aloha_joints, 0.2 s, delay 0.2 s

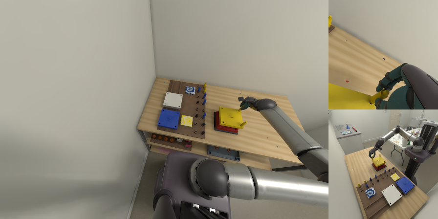R joints 85 78 81 99 72 -44 -138, 562 -287 155, 10 -3 -99, 96 -26 10, 10, tips 15 34 124, 24 58 125, 6 59 125, -10 42 56, -22 42 51. Torso joints 728. Base. Camera 11 166 801, 54 12 -83, 21 -98 0
[1.477, 1.365, 1.414, 1.734, 1.260, -0.760, -2.400, 0.10, 0.015, 0.034, 0.124, 0.024, 0.058, 0.125, 0.006, 0.059, 0.125, -0.010, 0.042, 0.056, -0.022, 0.042, 0.051, 0.728, 0.000, 0.000, 0.000]

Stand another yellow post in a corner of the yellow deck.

[1.471, 1.381, 1.393, 1.732, 1.231, -0.746, -2.383, 0.00, 0.016, 0.044, 0.121, 0.023, 0.053, 0.124, 0.006, 0.054, 0.123, -0.010, 0.042, 0.056, -0.022, 0.042, 0.051, 0.728, 0.000, 0.000, 0.000]
